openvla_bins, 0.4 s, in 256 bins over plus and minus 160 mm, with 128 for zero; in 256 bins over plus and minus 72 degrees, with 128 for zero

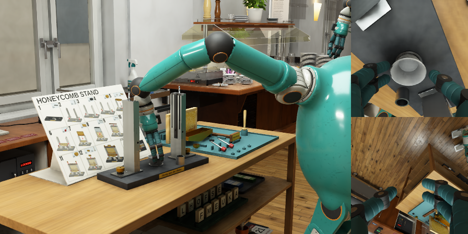R 724 -294 2096, -25 90 35, 2 37 -93, 38, tips 0 -28 145, 12 27 147, -12 27 147. L -67 127 1542, 21 95 24, -22 -19 96, 60, tips 0 39 145, 12 -38 147, -12 -38 146. Base. Camera 480, 0 -98 -19

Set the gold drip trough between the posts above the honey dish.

128 128 128 128 128 128 78 128 128 128 128 128 128 128 128 128 128 80 160 128 128 128 134 128 128 128 128 128 128 128 128 128 128 128 128
